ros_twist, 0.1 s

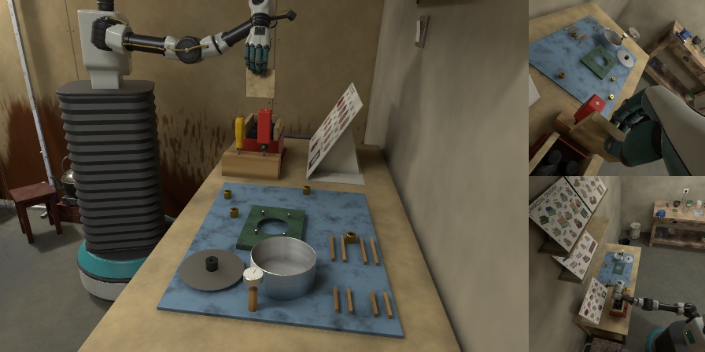R 552 -526 335, 0 1 -100, -26 -96 -1, 11, tips 15 34 125, 22 61 125, 4 59 125, -13 57 122, -27 57 109. Base. Camera 290 -1762 505, 20 89 -40, 98 -21 3

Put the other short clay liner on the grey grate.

twist: {linear: {x: -0.009, y: -0.009, z: -0.187}, angular: {x: 0.03, y: -0.01, z: 0.04}}
gripper: {position: 0.000}
thumb: {thumb_x: 0.000, thumb_y: 0.000, thumb_z: 0.000}
index: {index_x: 0.000, index_y: 0.000, index_z: 0.000}
middle: {middle_x: 0.000, middle_y: 0.000, middle_z: 0.000}
ring: {ring_x: 0.000, ring_y: 0.000, ring_z: 0.000}
little: {little_x: 0.000, little_y: 0.000, little_z: 0.000}
cmd_vel: {linear: {x: 0.000, y: 0.000}, angular: {z: 0.00}}
